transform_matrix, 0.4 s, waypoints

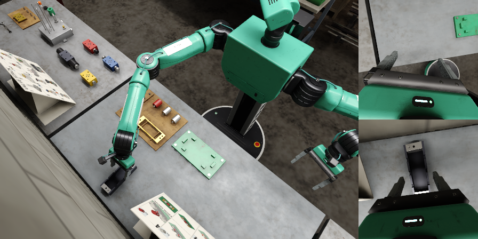R 845 -146 60, 35 2 -94, 6 -100 0, 78. L 359 439 196, 49 -15 -86, -31 -95 -1, 110. Base. Camera 917 257 1084, -38 -33 -86, -69 72 2
right matrix: 0.934 0.060 0.351 0.845 0.058 -0.998 0.019 -0.146 0.351 0.003 -0.936 0.060; gripper: 0.078
left matrix: 0.818 -0.308 0.487 0.359 -0.268 -0.951 -0.153 0.439 0.510 -0.005 -0.860 0.196; gripper: 0.110
base: 0.000 0.000 0.000

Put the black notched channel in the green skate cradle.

right matrix: 0.934 0.062 0.353 0.862 0.059 -0.998 0.019 -0.145 0.353 0.003 -0.936 0.013
left matrix: 0.817 -0.308 0.487 0.359 -0.268 -0.951 -0.153 0.439 0.510 -0.005 -0.860 0.196
